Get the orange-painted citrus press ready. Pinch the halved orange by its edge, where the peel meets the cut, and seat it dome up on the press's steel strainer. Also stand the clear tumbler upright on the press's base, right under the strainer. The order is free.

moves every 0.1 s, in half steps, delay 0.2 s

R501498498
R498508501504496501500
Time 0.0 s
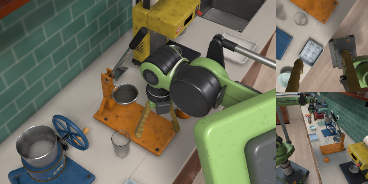C549 R513693377499600500598501517096e625626285

R497524505511492501500
R495540512515486502500
R492554517520480505500
R491562521524478506500
R492560519525478508500
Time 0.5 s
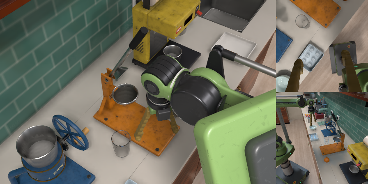C549 R512702380497599510596500528096e628627284

R491562519523478508500
R492562519523476510500
R491562519523476510500
R491562519522478513500
R489562520522478513500
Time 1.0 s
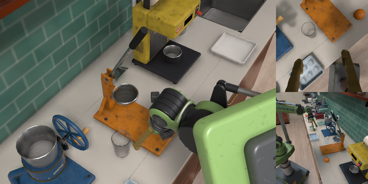C549 R510720386484594530588500548096e632627281

R492560519522478515500
R492560519521478515500
R491562519519476516500
R488562518519476516500
R490560517517478516500
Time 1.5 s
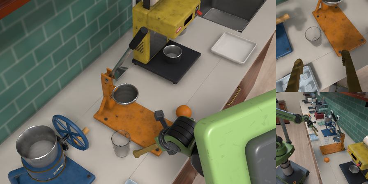C549 R507737392463583542575500566096e631627280

R490560517517478518500
R488560518517478518500
R489560515515478519500
R488560516513478519500
R489552515510480516500
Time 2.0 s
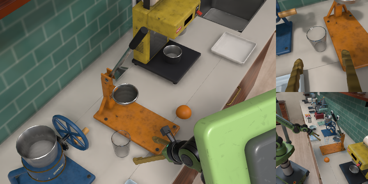C549 R504755398440567544559500580096e618625290

R492540510507484513500
R497524505506490507500
R498510501502496501500
hold
hold
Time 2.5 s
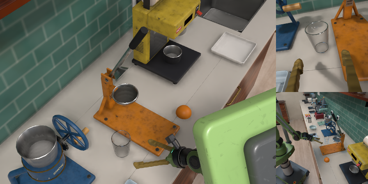C549 R503765401428557541549500587096e604626305

hold
hold
hold
R499494496
hold
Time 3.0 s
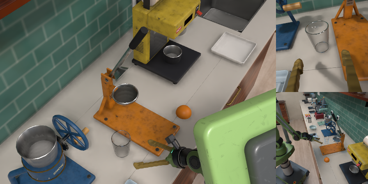C549 R502765401429557540549500587096e605626305

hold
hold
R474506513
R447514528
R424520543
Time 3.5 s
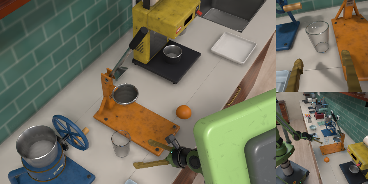C549 R501765402429557540549500587096e603626307

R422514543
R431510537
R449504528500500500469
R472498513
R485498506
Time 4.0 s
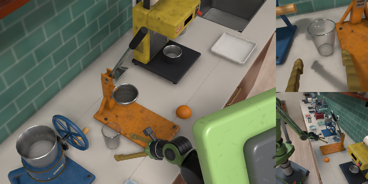C549 R482769413429557540549500587096e589630320

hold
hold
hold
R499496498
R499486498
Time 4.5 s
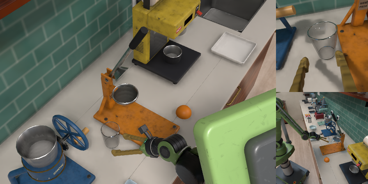C549 R480769414429557540549500587065e588631321

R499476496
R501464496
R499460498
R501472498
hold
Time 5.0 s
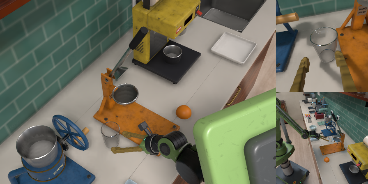C549 R480762414429558540549500587065e593629316

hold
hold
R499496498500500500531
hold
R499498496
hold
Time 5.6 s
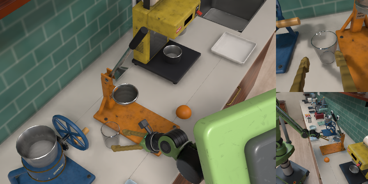C549 R480761414429558540549500587065e594628315

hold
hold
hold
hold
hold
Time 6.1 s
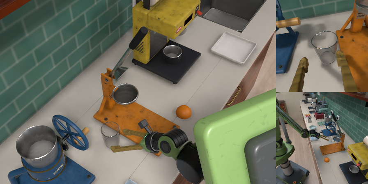C549 R480761414429558540549500587079e594628315

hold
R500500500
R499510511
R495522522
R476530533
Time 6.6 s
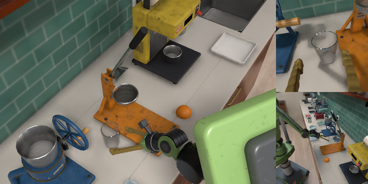C549 R480762414429558540549500587096e593629316

R456530536
R453522533
R464508522500500500469
R480500509
R486500504
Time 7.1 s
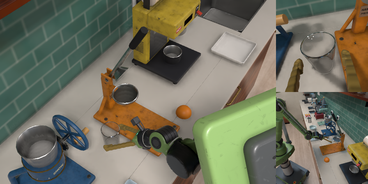C549 R472769423429557540549500587096e582634327

hold
hold
hold
R501494498
R501486498
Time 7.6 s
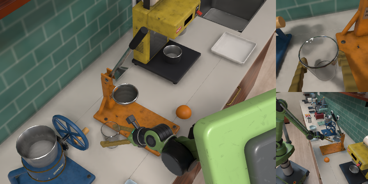C549 R469769424429557540549500587074e581634328

R499476498
R499464498
R501458498
R501470496
hold
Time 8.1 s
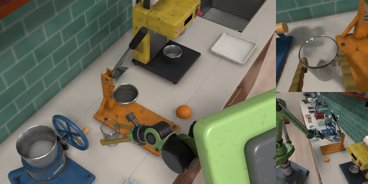C549 R469763424429558540549500587073e585632324

hold
hold
R511496518500506500500
R521498542500512500500
R531500562502516499500
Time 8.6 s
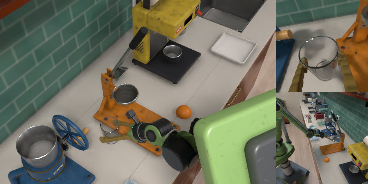C549 R469761425429557541550500587073e586632323

R536502575502520499500
R540504583500522500500
R540504583500522500500
R533502572502516499500
R526500553
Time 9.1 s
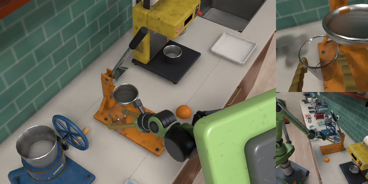C549 R479762444436557552563501577073e585634330

R517498533
R511500520499502498500
R504502507
R502506499
hold
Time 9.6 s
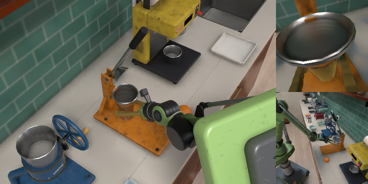C549 R484764456440558555567500574073e584636335

R499498498
hold
R499498498
R499500498500500500523
hold
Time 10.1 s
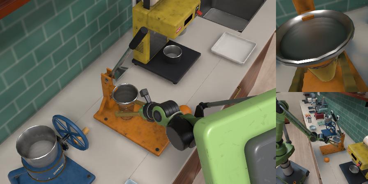C549 R484765456440558555567500574073e584636335

hold
R499498498
hold
hold
R503496495
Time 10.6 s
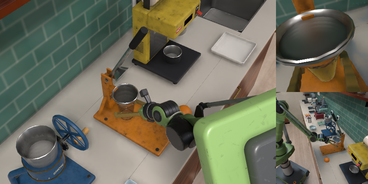C549 R484765456440558555567500574095e584636335

R520496482
R541494468
R569490463498506499500
R591488468495512495500
R602486478494516491500
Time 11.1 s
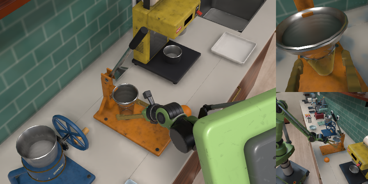C549 R490764452440558555568500574096e589633330

R604488487491518490500
R607488497489520490500
R608486501490520492500
R606488501492518492500
R606494503491518490500
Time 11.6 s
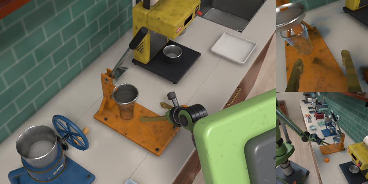C549 R519761449453566558578501562096e601628316

R607502505489518490500
R605510506490516492500
R586512504492514494500
R561510505492512494500
R534504504
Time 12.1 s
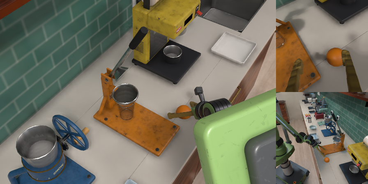C549 R547762450466574558587501550096e608626310

hold
hold
hold
R489512515
R481528532
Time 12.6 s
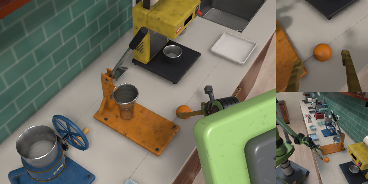C549 R554763451470577557589500546096e608626310

R478544541
R479548539
R483544529
R489536520500500500464
R496518507
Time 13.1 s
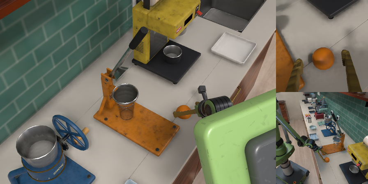C549 R548774460470577557589500546096e601631328

R499508502
R499500498
R499498498
hold
hold
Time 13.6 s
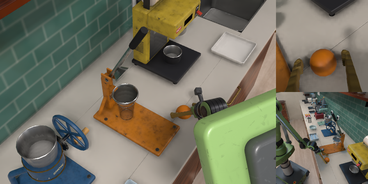C549 R547778462470577557589500546095e600632332

hold
R499496498
R499484498
R499468498
R501452498
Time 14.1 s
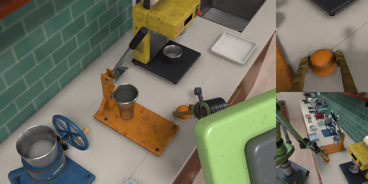C549 R547778462470577557589500546066e600632331

R501448498
R501464498
hold
R499496498
hold
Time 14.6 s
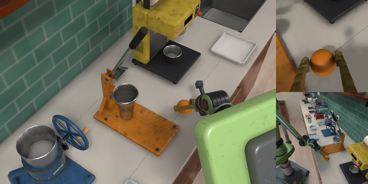C549 R547768462470577557589500546064e603629324

R497494497
R481482497500496500500
R459462494500492500500
R441442489500488500500
R430424485501486502500
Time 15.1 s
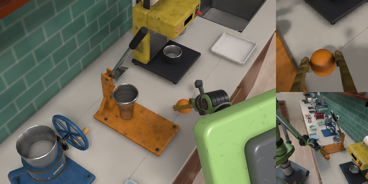C549 R544766462469577556588500548064e603629321

R430414479502484501500
R434412476502484501500
R431414475501484502500
R426422476501484502500
R412438482501484504500
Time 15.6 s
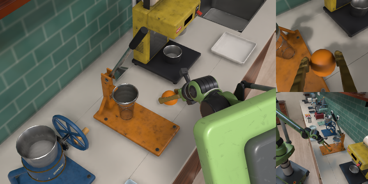C549 R526745457463577552581499559064e606626309

R401456487501484504500
R395476494502482501500
R395490501501482502500
R410502503501488502500
R429508504501494502500
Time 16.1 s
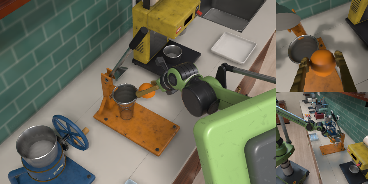C549 R500733454455577546571499571064e601627313

R451510502
R470514504
R486516502
R498516499
R501510498
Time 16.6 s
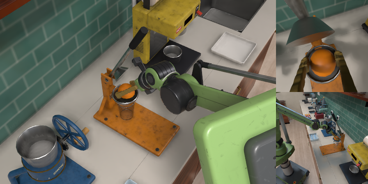C549 R485736455452576544568500574064e594629320

R501506498500500500510
R501502498499500498507
hold
R499496498500500500500
hold
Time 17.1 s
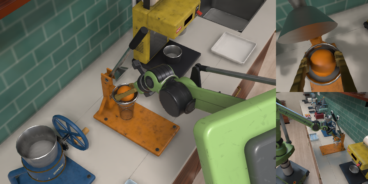C549 R485739455453577543567500574067e593630321

hold
R501490498
R505480495500500500516
R515468486
R526464474500500500525
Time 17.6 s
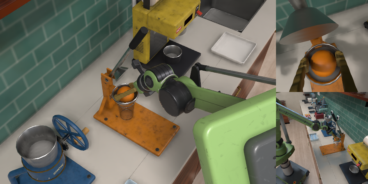C549 R485737455453577543567500574071e594629320

R547476452
R566492435
R576500426
R576508428
R563510442
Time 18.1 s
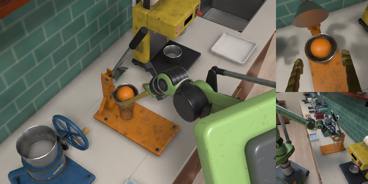C549 R500733442452577543567500574096e606626305

R544506455
R523504475
hold
hold
hold
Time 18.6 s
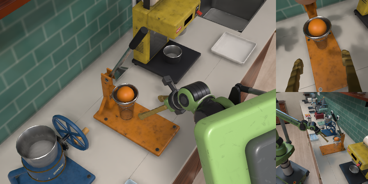C549 R510735433452577543567500574096e613625295

hold
hold
hold
hold
hold
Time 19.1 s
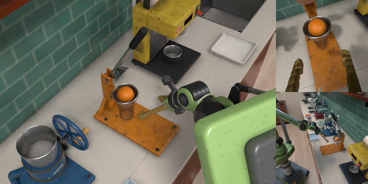C549 R510735433453577543567500574096e613625295

hold
hold
hold
hold
hold
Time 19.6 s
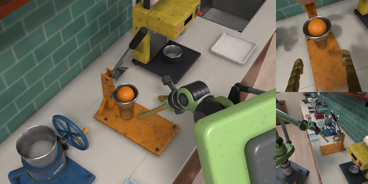C549 R510735433453577543567500574096e613625295

hold
hold
hold
hold
hold
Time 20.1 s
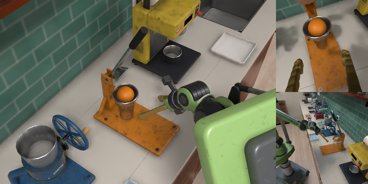C549 R510735433453577543567500574096e613625295

done
